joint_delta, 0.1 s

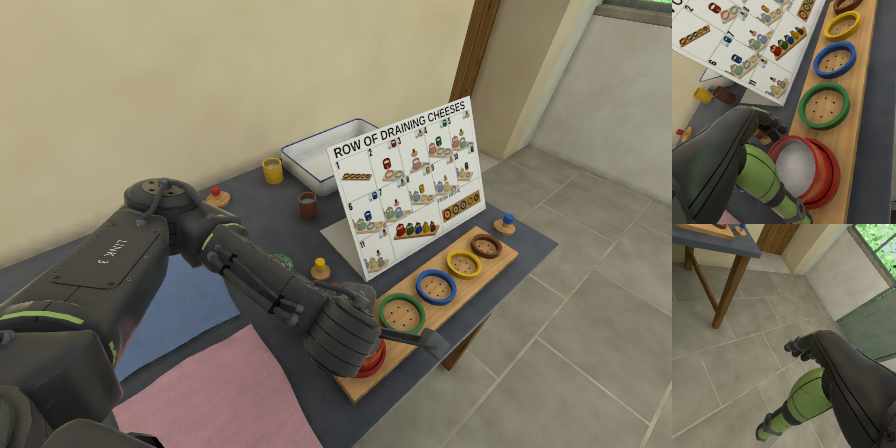R joints -44 40 92 114 87 -99 -26, 156 -569 190, 0 0 -100, 100 0 0, 96, tips 15 -12 123, 21 106 124, 4 106 125, -13 107 122, -28 104 102. L joints 75 27 -100 135 35 -104 114, 346 63 68, 0 -1 -100, -99 -15 0, 96, tips 12 22 119, 21 -93 125, 4 -88 126, -10 -43 56, -22 -41 51. Torso joints 403. Base. Head 18 45. Camera 97 23 575, 67 22 -71, 31 -95 0

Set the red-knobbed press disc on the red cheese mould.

Lt500503499i500500500m500495500r500501500l500500500 B500500500 E500500
